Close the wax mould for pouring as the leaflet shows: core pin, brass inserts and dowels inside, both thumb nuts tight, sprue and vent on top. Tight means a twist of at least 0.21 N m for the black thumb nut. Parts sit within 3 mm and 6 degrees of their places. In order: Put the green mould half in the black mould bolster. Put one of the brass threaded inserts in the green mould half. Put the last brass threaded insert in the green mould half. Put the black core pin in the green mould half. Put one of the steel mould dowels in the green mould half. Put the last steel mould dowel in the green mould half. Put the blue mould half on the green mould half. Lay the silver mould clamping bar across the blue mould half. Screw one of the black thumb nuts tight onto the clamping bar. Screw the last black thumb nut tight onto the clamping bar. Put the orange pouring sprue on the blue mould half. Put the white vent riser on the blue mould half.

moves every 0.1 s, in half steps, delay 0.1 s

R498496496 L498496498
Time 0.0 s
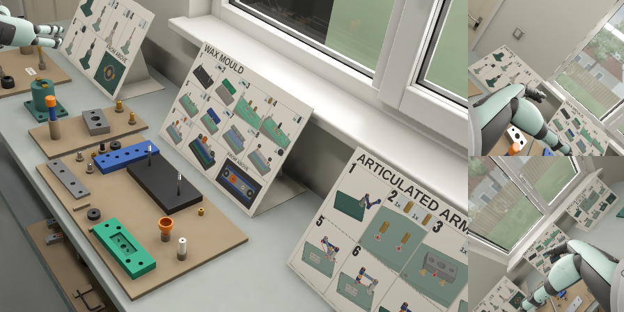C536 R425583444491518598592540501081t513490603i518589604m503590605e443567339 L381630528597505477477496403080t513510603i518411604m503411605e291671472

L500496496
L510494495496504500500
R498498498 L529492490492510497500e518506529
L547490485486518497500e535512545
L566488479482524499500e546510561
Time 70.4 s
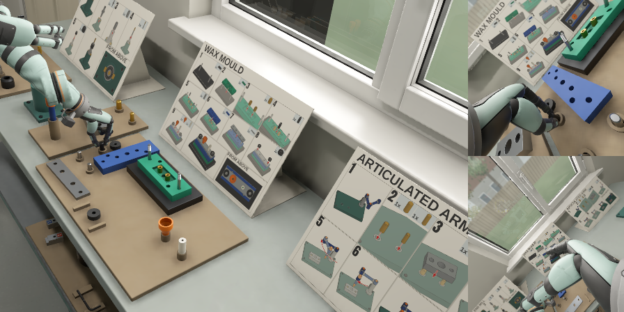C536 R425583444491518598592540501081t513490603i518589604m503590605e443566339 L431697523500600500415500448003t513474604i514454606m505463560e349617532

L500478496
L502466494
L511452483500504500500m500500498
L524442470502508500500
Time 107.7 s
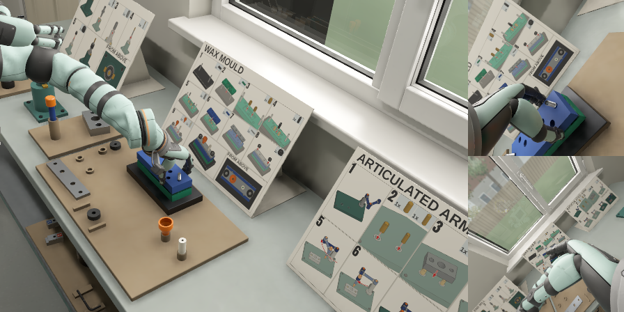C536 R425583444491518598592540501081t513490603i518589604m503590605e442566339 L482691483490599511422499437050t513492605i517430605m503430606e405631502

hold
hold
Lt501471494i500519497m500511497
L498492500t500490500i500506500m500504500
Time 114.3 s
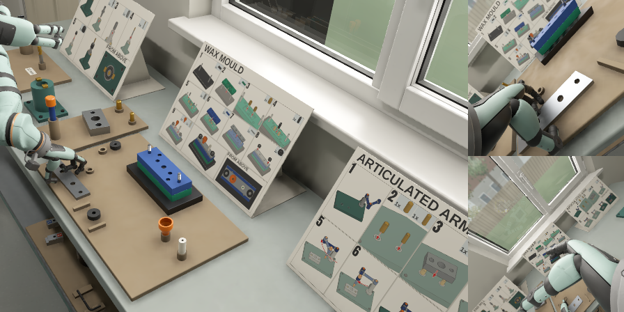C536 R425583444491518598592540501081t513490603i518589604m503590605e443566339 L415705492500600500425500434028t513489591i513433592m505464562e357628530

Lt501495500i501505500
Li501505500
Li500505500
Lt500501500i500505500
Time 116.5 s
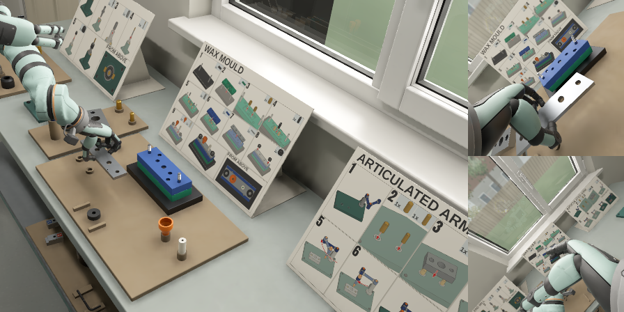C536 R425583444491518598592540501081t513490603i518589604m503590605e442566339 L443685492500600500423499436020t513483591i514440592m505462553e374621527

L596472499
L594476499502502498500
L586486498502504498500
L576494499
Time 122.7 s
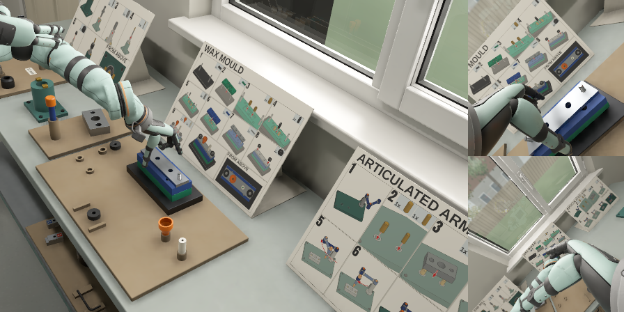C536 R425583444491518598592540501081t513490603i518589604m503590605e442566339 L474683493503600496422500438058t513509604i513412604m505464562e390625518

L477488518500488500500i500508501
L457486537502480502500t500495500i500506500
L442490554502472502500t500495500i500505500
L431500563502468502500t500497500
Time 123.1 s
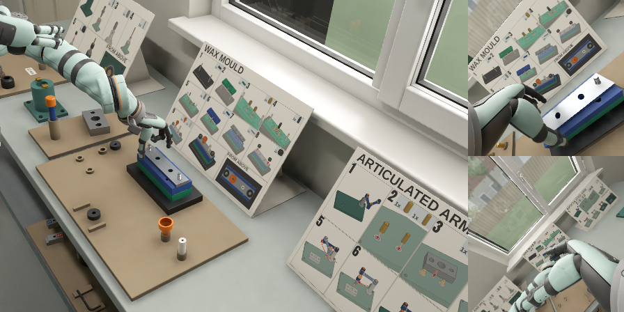C536 R425583444491518598592540501081t513490603i518589604m503590605e442566339 L466682501503600497431500427043t513499604i513422605m505464562e384623522

L427508567502466504500t500489500i500512500m500500498
L427514567502464504500t500499500i500501500m500500501
L429522565502464504500m500500501
L431530561502466504500i500495500
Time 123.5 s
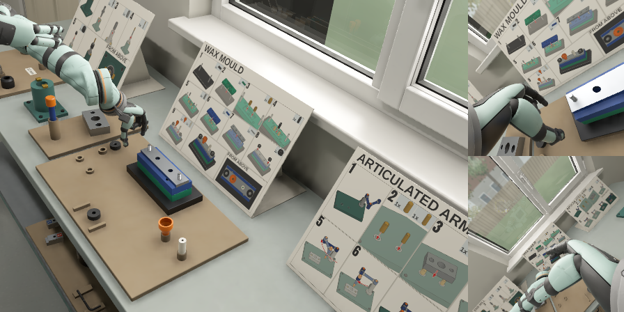C536 R425583444491518598592540501081t513490603i518589604m503590605e442566339 L450685516502600498453499412036t513494605i513427605m505464562e373621527

L438538556504466502500
L449546546504468502500e484508505
L464542531502476502500
L481526517500486502500
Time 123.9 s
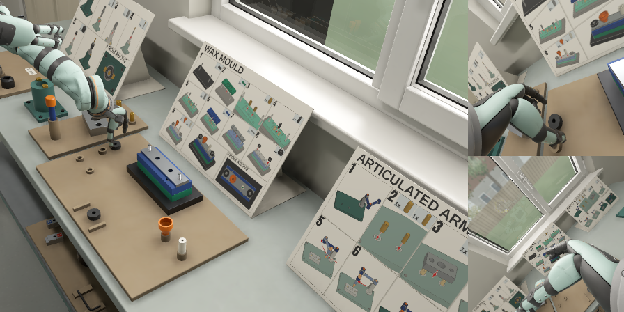C536 R425583444491518598592540501081t513490603i518589604m503590605e443566339 L439695527501600500474500403039t513496605i513425605m505464563e368622529

L492512503500494502500
hold
L498498498
hold
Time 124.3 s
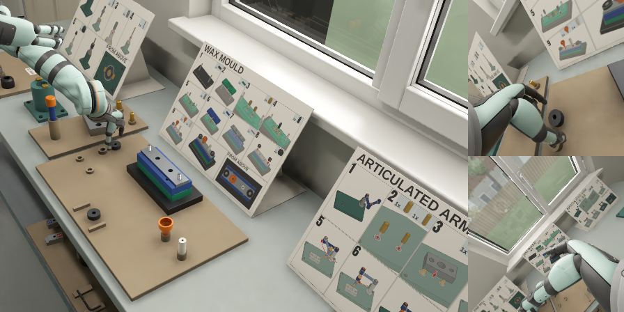C536 R425583444491518598592540501081t513490603i518589604m503590605e443566339 L438697528500600500476499403039t513496605i513425605m505464563e368623529

hold
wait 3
L498502498502498498500t500495500i500505500
L498510498
L500514498t500495500i500505500
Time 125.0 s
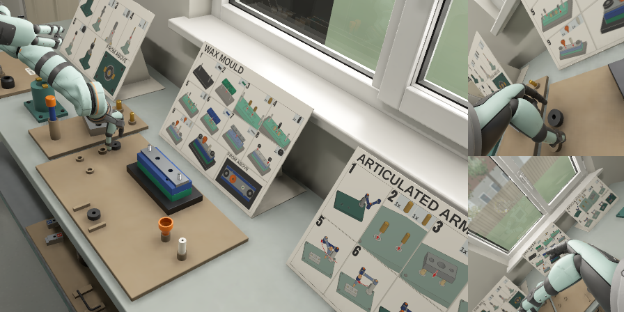C536 R425583444491518598592540501081t513490603i518589604m503590605e443566339 L438699528501600500477500403035t513494605i513429605m505464563e368624528

L500512498t500496500i500505500
Lt500497500i500505500
L498498498t500497500i500505500
Lt500496500i500505500
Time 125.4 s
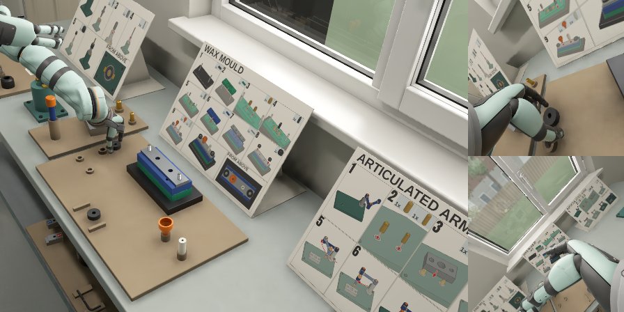C536 R425583444491518598592540501081t513490603i518589604m503590605e443566339 L438701528500600500477500403028t513490604i513434605m505464563e369625528

Lt500496500i500505500
Lt500496500i500505500
Lt500496500i500505500
Lt500496500i500505500
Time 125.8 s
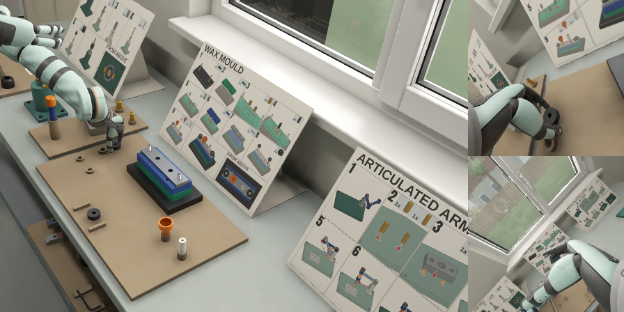C536 R425583444491518598592540501081t513490603i518589604m503590605e442566339 L438701528501600500477500403021t513485605i513440605m505464563e369625528

L498496498t500496500i500505500
Lt500495500i500505500
Lt500495500i500503500
L498492498t500497499i500504499
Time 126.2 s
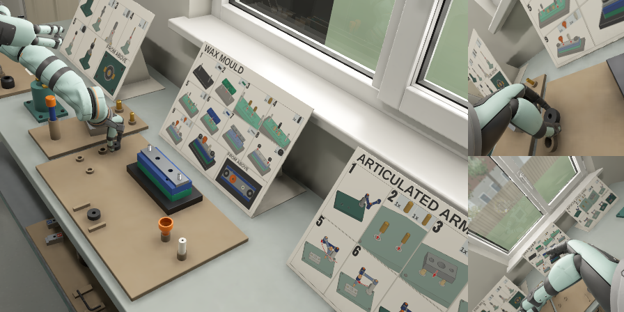C536 R425583444491518598592540501081t513490603i518589604m503590605e443566339 L438701528501600500477500403016t513482605i513443606m505464563e369625528

L500482496500502500500t501492498i501509497m500500498
L505462492500508500500t501487497i502514496m500500497
L511442489500514500500
L522428478500518500500t501486497i502513496m500500497
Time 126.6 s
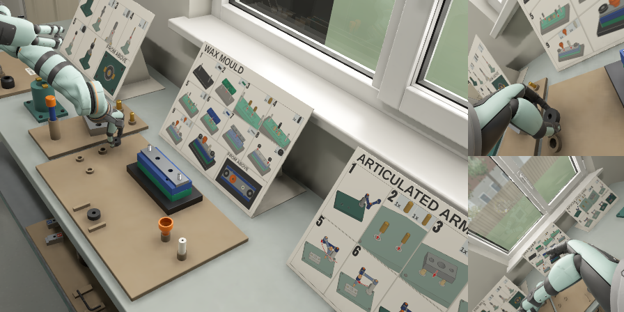C536 R425583444491518598592540501081t513490603i518589604m503590605e443566339 L439696527500600500473500404015t513482604i513445605m505464560e368623529

L532424468500520500500m500500497
L545430459500520500500
L556440450500522500500m500500497
L560454444500522500500
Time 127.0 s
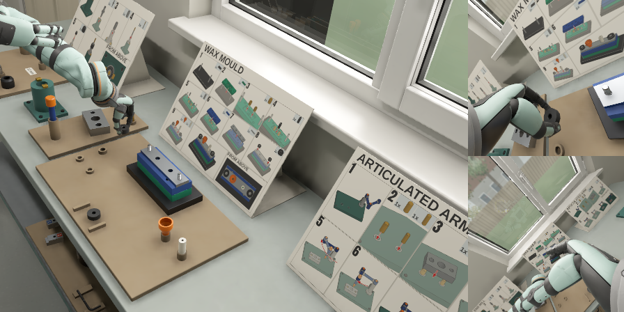C536 R425583444491518598592540501081t513490603i518589604m503590605e442566339 L448681520501600500459500409015t513482604i514445605m505463557e370618528

L562468442500522500500
L558484446500520500500m500500498
L549496453500518500500
L532502468500512498500
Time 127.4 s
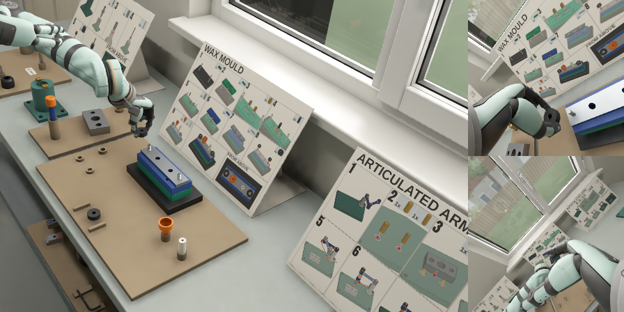C536 R425583444491518598592540501081t513490603i518589604m503590605e442566339 L461676508500600500445500417015t513482604i514445605m505463555e381619524

L515504483500506498500m500499498
hold
L500498496
hold
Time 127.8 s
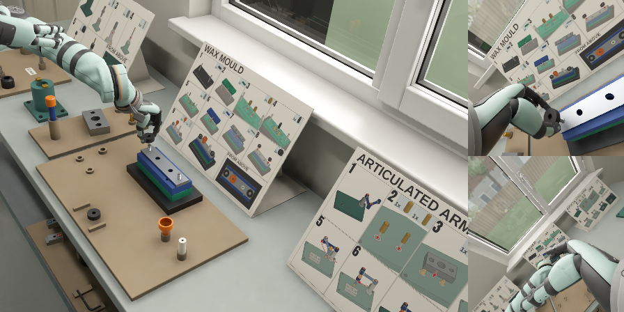C536 R425583444491518598592540501081t513490603i518589604m503590605e442566339 L465677505500600500442500419015t513482604i514445605m505462553e385621521

L498496498
hold
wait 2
L500502500500502500500
L500508500e506498496
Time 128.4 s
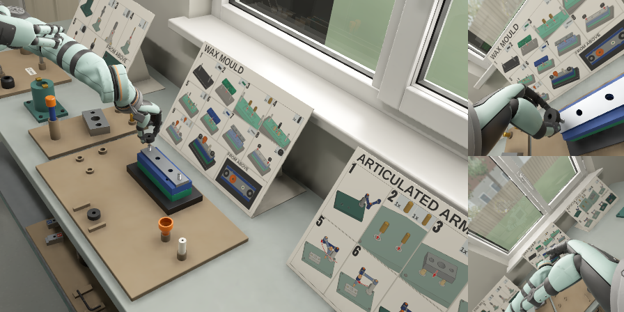C536 R425583444491518598592540501081t513490603i518589604m503590605e442566339 L465677505500600500441500419015t513482604i514445605m505462553e385621521

L500508500e504500496
L498504500t502486497
L498504498
L498504498
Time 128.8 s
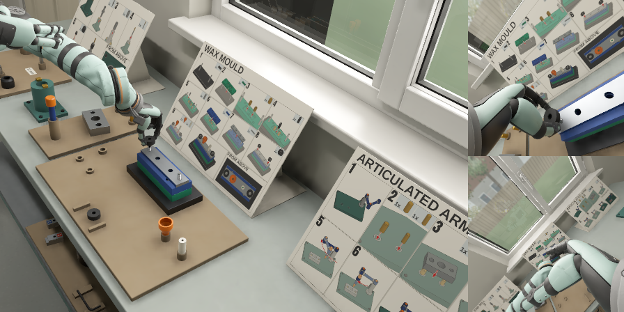C536 R425583444491518598592540501081t513490603i518589604m503590605e442566339 L465680505500600500441500419015t513482604i514445605m505462553e385621521

L498502498
L498502498
hold
hold
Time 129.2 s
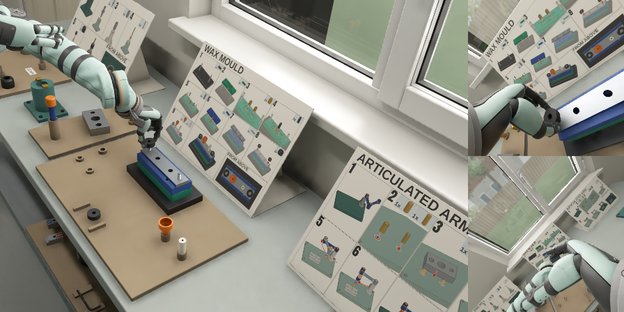C536 R425583444491518598592540501081t513490603i518589604m503590605e442566339 L465681505500600500441500419015t513482604i514445605m505462553e385622521

hold
L498500498
L498506498
L496508498
L496506496500506500500
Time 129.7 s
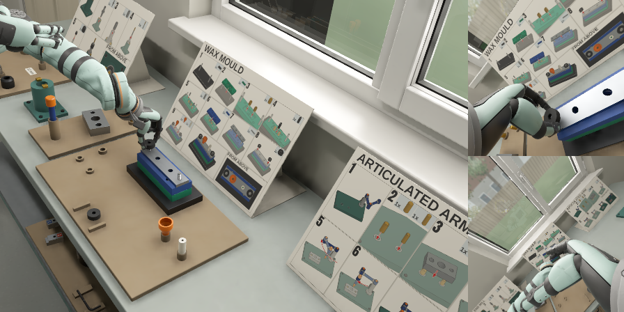C536 R425583444491518598592540501081t513490603i518589604m503590605e442566339 L465682505500600500441500419015t513481604i514445605m505462553e385623521

L496504496500544500500
L496500496500586500500
L496498498500604500500
L496498498500608500500
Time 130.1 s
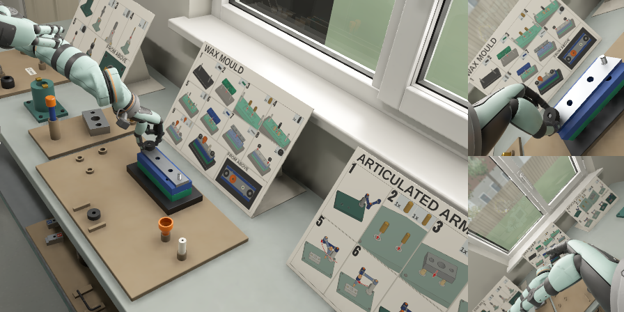C536 R425583444491518598592540501081t513490603i518589604m503590605e442566339 L465683505499600500413500451014t514480604i513443605m505462553e379622524

L496500498498604500500
L498498500498596500500
L498496500500566498500
hold
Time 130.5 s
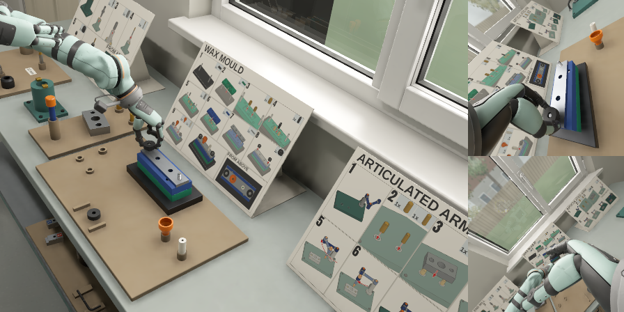C536 R425583444491518598592540501081t513490603i518589604m503590605e442566339 L465683505500600501403500525014t515480604i513443605m505462553e373620527

L498498500498506500500
hold
L498498498500500500500
hold
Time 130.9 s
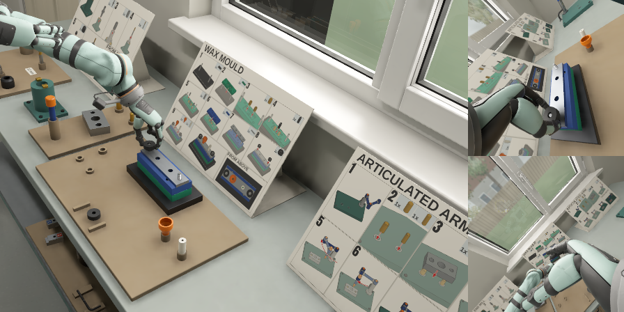C536 R425583444491518598592540501081t513490603i518589604m503590605e442566339 L465683505500600500404500528014t515480604i513443605m505462553e373621527

Lt499490498i501513497
Lt499495499i500506499
L498496498t500501500i501500500
Li501499500
L498496500t500502500i500498500
Lt500502500i500498500
Lt500504500i500496500
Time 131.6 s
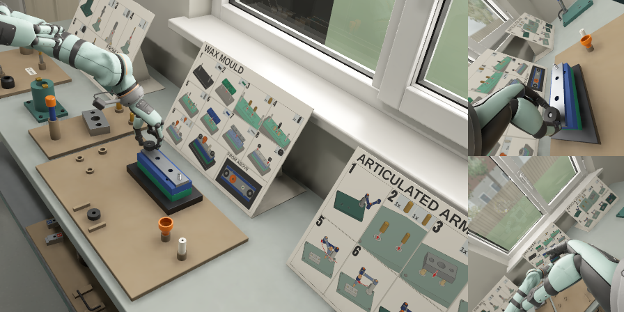C536 R425583444491518598592540501081t513490603i518589604m503590605e442566339 L465683505500600500404500528018t515482604i513440606m505462553e373621527

L506496494t499508500i500491500m500501504
L517498489m500500505
L524498500500494500500t498505500m500500505
L529496518500488500500m500500505
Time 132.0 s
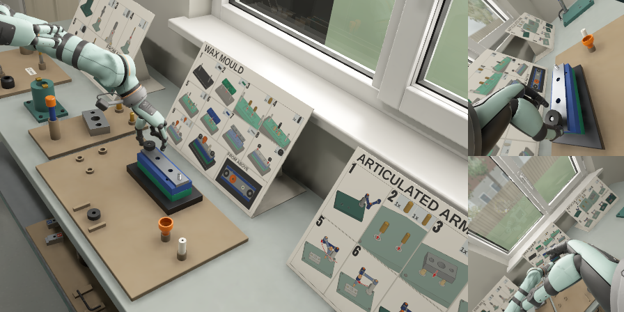C536 R425583444491518598592540501081t513490603i518589604m503590605e442566339 L468683505499600500404500526032t515492604i513432606m505463557e376622526

L533496518500486498500m500500505
L538496505502484498500t498495500
L533496486502482498500t499493500m500500502
L522496472500484498500t501493500e527494488
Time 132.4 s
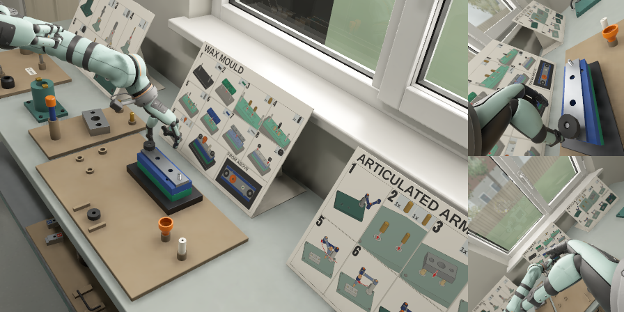C536 R425583445491518598592540501081t513490603i518589604m503590605e443566339 L474683508500600500401500516034t510494604i513432606m505463562e380623524

L505496464500484500500t503495500
L487496463500482500500
L470496476500482498500t506501501
L460498493500484500500t505505501
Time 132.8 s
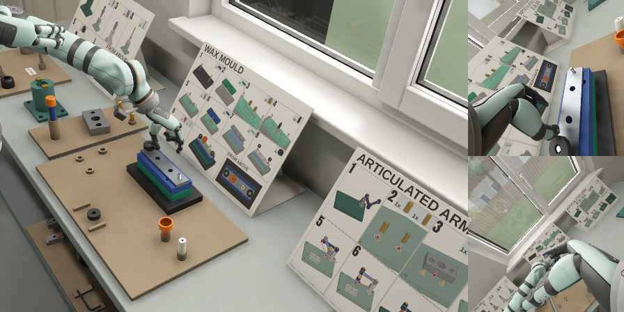C536 R425583444491518598592540501081t513490603i518589604m503590605e442566339 L474683501500600500400500502023t513483604i513432606m505463562e382620523

L461498511500484500500t503507501
L468500528500484500500t499508501
L485500539500484500500t497508500
L503500542500484500500t493506500
